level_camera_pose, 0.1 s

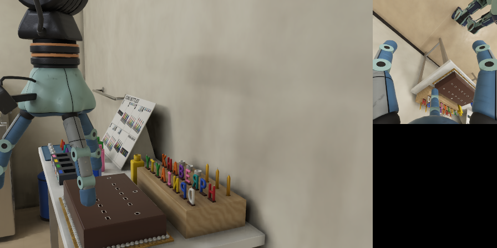R -168 158 466, 0 100 0, -65 0 76, 142, tips 0 -82 147, 71 41 147, -71 41 147. Base. Camera 433, 0 17 98, 100 -2 0
R458540366500600500435500576142t500500500i500500500m500500500 B500500500

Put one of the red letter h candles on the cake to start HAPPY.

R459533367501600500435500576142
